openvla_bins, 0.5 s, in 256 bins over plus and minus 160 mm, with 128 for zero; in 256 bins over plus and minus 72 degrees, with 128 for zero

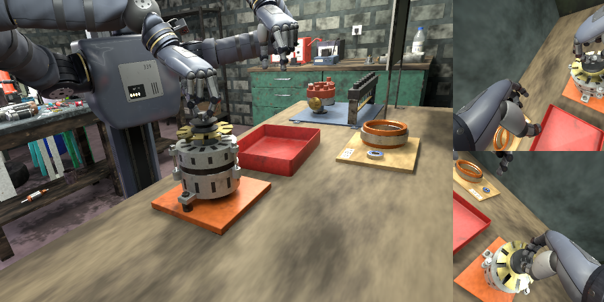R -50 -81 586, 9 93 37, 87 11 -48, 12, tips 16 33 124, 23 60 125, 7 61 125, -10 41 58, -22 41 52. L 114 -207 680, 9 92 37, -40 -31 86, 45, tips 15 -6 125, 15 -87 125, 6 -44 74, -10 -40 66, -21 -39 60. Camera 345, -9 -92 -37

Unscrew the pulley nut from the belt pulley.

128 128 128 121 49 96 0 128 129 127 128 129 128 127 129 128 127 129 127 128 128 127 128 128 128 128 128 128 118 128 128 128 128 128 128 128 128 128 128 128 128 128 128 128
